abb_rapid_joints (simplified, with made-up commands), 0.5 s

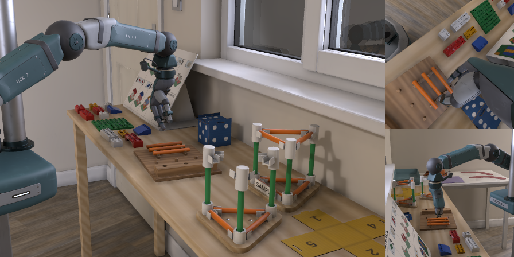R joints -102 56 46 78 -71, -40 623 846, 60 -8 -80, -79 10 -60, 22, tips 15 21 124, 15 73 125, 6 43 74. Torso joints 477. Base. Camera 1162 -217 1248, -76 59 -28, 62 79 0
MoveAbsJ [-101.6,56.2,45.9,78.3,-70.8], v10, fine, tool0;
g_MoveTo 22.0;
Set_thumb [14.8,20.9,124.0];
Set_index [15.5,72.5,125.0];
Set_middle [6.3,43.4,74.0];
Set_torso [477.0];
Set_base [0.0,0.0,0.0];

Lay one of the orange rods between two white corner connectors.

MoveAbsJ [-102.7,56.9,44.5,78.9,-69.9], v30, fine, tool0;
Set_thumb [14.6,20.9,123.9];
Set_index [15.4,72.6,125.0];
Set_base [7.2,0.0,0.5];
